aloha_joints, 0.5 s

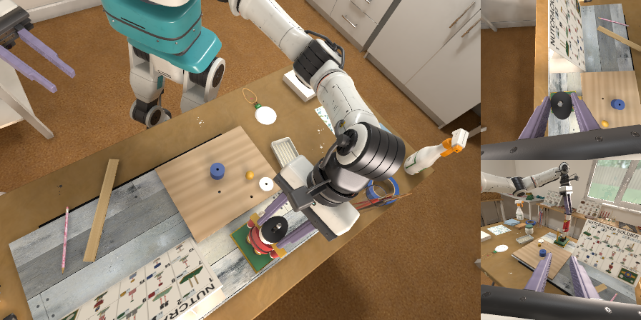R joints 122 39 -130 114 16 22 80, 428 44 337, 6 91 -40, 100 -6 0, 40. L joints 65 69 -31 62 -103 101 -38, 499 590 290, 31 -15 -94, -41 -91 1, 46. Torso joints 358. Base. Camera 635 518 801, -43 -9 -90, -43 90 11
[1.133, 1.209, -0.533, 1.088, -1.795, 1.764, -0.655, 0.36, 2.129, 0.686, -2.265, 1.992, 0.283, 0.378, 1.399, 0.31, 0.358, 0.000, 0.000, 0.000]

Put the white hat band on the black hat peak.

[1.122, 1.225, -0.528, 1.100, -1.784, 1.766, -0.656, 0.48, 2.130, 0.686, -2.265, 1.992, 0.283, 0.378, 1.399, 0.31, 0.358, 0.000, 0.000, 0.000]
